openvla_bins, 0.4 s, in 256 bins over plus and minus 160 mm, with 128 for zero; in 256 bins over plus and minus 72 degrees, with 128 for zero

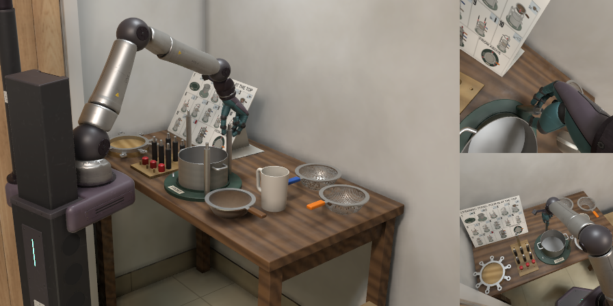R -3 -74 2287, -24 95 20, 78 7 62, 22, tips 15 28 125, 24 65 125, 6 65 125, -10 40 66, -22 39 59. Base. Camera 937, 1 -93 -36

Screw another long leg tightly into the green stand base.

127 128 128 130 43 95 59 128 128 128 128 128 128 128 128 128 128 128 128 128 128 128 128 128 128
